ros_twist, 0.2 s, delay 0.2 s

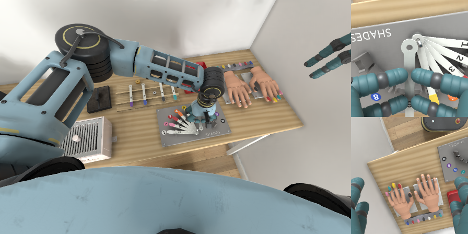R 385 -352 1163, 0 0 -100, 0 100 0, 112, tips 19 -66 131, 19 66 131, -19 66 131, -19 -66 131. L 370 -68 877, -1 0 -100, -16 99 0, 2, tips 18 9 108, 19 -9 108, -19 -9 108, -19 10 109. Base. Head 6 63. Camera 116 5 1377, 45 5 -89, 11 -99 0

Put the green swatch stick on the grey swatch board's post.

right_twist: {linear: {x: 0.000, y: 0.000, z: 0.000}, angular: {x: 0.00, y: 0.00, z: 0.00}}
right_gripper: {position: 0.112}
right_thumb: {thumb_x: 0.000, thumb_y: 0.000, thumb_z: 0.000}
right_index: {index_x: 0.000, index_y: 0.000, index_z: 0.000}
right_middle: {middle_x: 0.000, middle_y: 0.000, middle_z: 0.000}
right_ring: {ring_x: 0.000, ring_y: 0.000, ring_z: 0.000}
left_twist: {linear: {x: -0.007, y: 0.027, z: -0.004}, angular: {x: 0.00, y: 0.00, z: -0.03}}
left_gripper: {position: 0.000}
left_thumb: {thumb_x: 0.000, thumb_y: 0.000, thumb_z: 0.000}
left_index: {index_x: 0.000, index_y: 0.000, index_z: 0.000}
left_middle: {middle_x: 0.000, middle_y: 0.000, middle_z: 0.000}
left_ring: {ring_x: 0.000, ring_y: 0.000, ring_z: 0.000}
cmd_vel: {linear: {x: 0.000, y: 0.000}, angular: {z: 0.00}}
head: {pan: 0.00, tilt: 0.00}
